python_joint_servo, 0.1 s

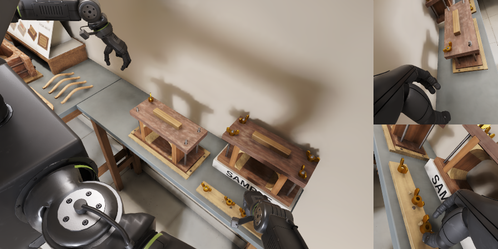R joints 85 78 -124 108 85 -17 -13, 431 -322 38, 0 1 -100, 77 63 0, 18, tips 12 18 105, 13 60 105, 6 37 62, -8 34 55, -18 33 50. L joints 120 73 -123 107 105 -62 -22, 462 324 234, -16 19 -97, -62 75 25, 40, tips 13 -13 104, 20 -65 105, 5 -66 105, -9 -34 55, -18 -33 50. Torso joints 755. Base. Camera 66 -385 761, 51 44 -74, 68 -73 3
right.servo_j([1.489, 1.357, -2.160, 1.881, 1.487, -0.302, -0.219])
right.gripper.move(0.018)
right.move_thumb(0.012, 0.018, 0.105)
right.move_index(0.013, 0.060, 0.105)
right.move_middle(0.006, 0.037, 0.062)
right.move_ring(-0.008, 0.034, 0.055)
right.move_little(-0.018, 0.033, 0.050)
left.servo_j([2.102, 1.277, -2.152, 1.872, 1.835, -1.088, -0.377])
left.gripper.move(0.040)
left.move_thumb(0.013, -0.013, 0.104)
left.move_index(0.020, -0.065, 0.105)
left.move_middle(0.005, -0.066, 0.105)
left.move_ring(-0.009, -0.034, 0.055)
left.move_little(-0.018, -0.033, 0.050)
torso.move(0.755)
base.move(0.000, 0.000, 0.000)

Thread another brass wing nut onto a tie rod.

right.servo_j([1.401, 1.332, -2.112, 1.844, 1.475, -0.266, -0.222])
right.gripper.move(0.012)
right.move_thumb(0.012, 0.023, 0.105)
right.move_index(0.013, 0.056, 0.105)
right.move_middle(0.005, 0.037, 0.062)
right.move_little(-0.018, 0.033, 0.049)
left.servo_j([2.101, 1.278, -2.153, 1.874, 1.834, -1.086, -0.377])
